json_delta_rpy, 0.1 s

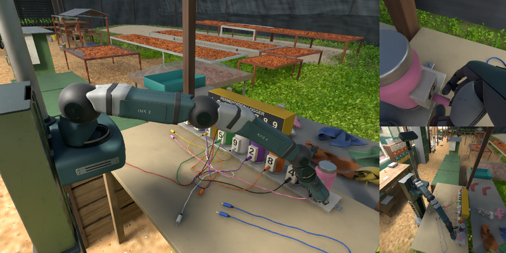R 752 -347 909, 44 40 -81, 10 -91 -39, 9, tips 15 28 107, 17 65 108, 5 40 65. Base. Camera 4 -672 1540, 46 76 -46, 85 -52 0

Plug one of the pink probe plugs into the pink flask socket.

{"arm": {"position": {"x": -4.4, "y": -3.0, "z": 6.1}, "grip": 0.22, "index": {"index_x": 0.6, "index_y": -2.8, "index_z": -0.2}, "middle": {"middle_x": 0.0, "middle_y": 0.1, "middle_z": 1.1}}}
